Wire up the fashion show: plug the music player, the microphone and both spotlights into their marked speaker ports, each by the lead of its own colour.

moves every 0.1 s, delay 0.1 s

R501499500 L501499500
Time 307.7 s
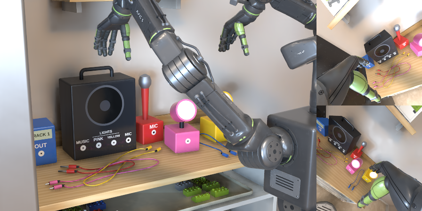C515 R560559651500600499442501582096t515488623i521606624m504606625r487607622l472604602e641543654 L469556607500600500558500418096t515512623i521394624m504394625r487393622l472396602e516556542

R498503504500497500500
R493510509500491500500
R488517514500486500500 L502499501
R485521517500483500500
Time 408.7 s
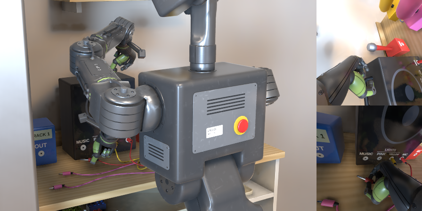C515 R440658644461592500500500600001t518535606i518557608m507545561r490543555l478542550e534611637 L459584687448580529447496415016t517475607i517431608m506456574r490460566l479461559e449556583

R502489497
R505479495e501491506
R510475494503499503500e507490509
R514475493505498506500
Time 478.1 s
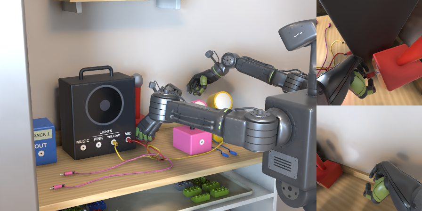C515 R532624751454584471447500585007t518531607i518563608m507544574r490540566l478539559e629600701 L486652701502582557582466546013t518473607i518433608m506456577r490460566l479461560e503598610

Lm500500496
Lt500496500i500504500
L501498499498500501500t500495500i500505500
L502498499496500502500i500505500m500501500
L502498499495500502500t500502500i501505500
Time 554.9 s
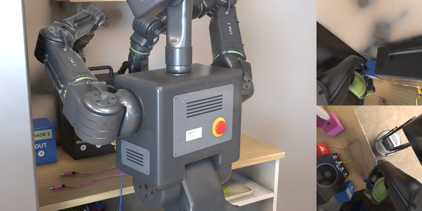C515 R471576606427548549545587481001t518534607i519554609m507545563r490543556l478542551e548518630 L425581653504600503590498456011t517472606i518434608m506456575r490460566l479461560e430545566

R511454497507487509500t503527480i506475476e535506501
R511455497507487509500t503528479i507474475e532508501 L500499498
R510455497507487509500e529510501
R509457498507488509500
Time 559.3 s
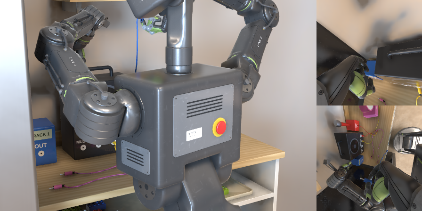C515 R484531609402511518514597518001t518534607i519554609m507546562r490544555l477542551e579530633 L425581653504600503590498456011t517472606i518434608m506456575r490460566l479461560e430545566

R519501517
R522501520
R525501523
R528500525
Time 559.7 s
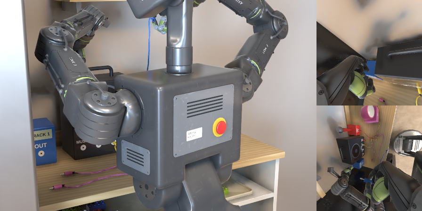C515 R494532618402511517514597518001t518534607i519554609m507546562r490544555l477542551e587539635 L425581653504600503590498456011t517472606i518434608m506456575r490460566l479461560e430545566

R531501528500500500500
R533501531
R534501532
R534501532500500500500t501515491i504484488m500499501r500499500l501500500
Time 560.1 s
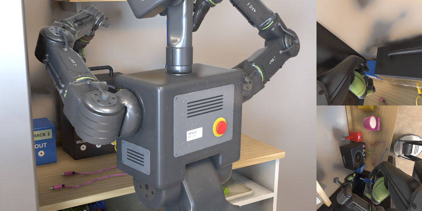C515 R508533632402510517513598517001t518534607i519554609m507546562r490544555l477542551e597553635 L425581653504600503590498456011t517472606i518434608m506456575r490460566l479461560e430545566

R534501532t501518489i504482486
R533501531t502521486i505479483
R531501529t503523485i506477481
R529500527t503526482i506475478
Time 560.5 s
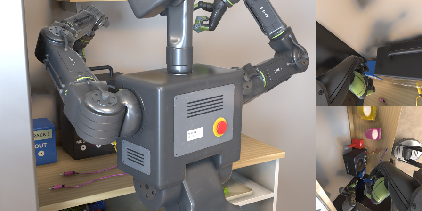C515 R523534647402510517513598517000t518534607i519554608m507545563r490543556l478542551e604565632 L425581653504600503590498456011t517472606i518434608m506456575r490460566l479461560e430545566

R526500524i506476478
R523500521
R520500518
R518500516t502521486i505478482m500501498r500501499l500500499
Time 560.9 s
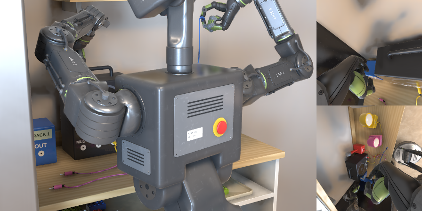C515 R533535657402511517514598517000t518534607i519554608m507545563r490543556l478542551e607570630 L425581653504600503590498456011t517472606i518434608m506456575r490460566l479461560e430545566

R514499513t501517490i504481486r500501498l500501499
R511500510t500513492i503485489r500501499
R508503507
R506507504t501513492m500499501r500500501l501499501
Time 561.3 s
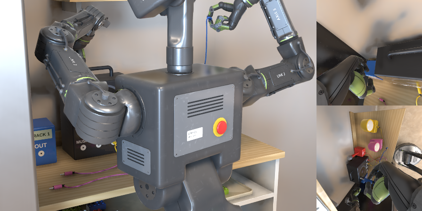C515 R540536664402511517514598517001t518534607i519554609m507546561r490544554l477543550e608572629 L425581653504600503590498456011t517472606i518434608m506456575r490460566l479461560e430545566

R501512500
R494516497
R487518493501500497500
R481518489502499493500
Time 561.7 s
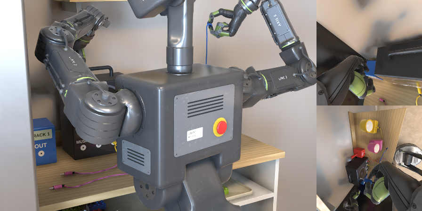C515 R539542665402511518514597518000t518534607i519554608m507545562r490544555l478542550e610575627 L425581653504600503590498456011t517472606i518434608m506456575r490460566l479461560e430545566

R474516485502499492500
R468515482502499492500
R464514480502499492500
R461513479501499492500
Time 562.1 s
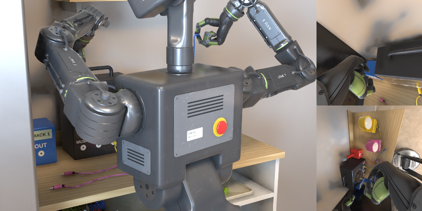C515 R527550659404522517525594521000t518534607i519554608m507545562r490544555l478542550e609574628 L425581653504600503590498456011t517472606i518434608m506456575r490460566l479461560e430545566

R459513477501500492500
R458515476502500492500e482476514
R457515476502499492500e480472514
R458514476502499492500t501515491i503484488m500500501e474469515
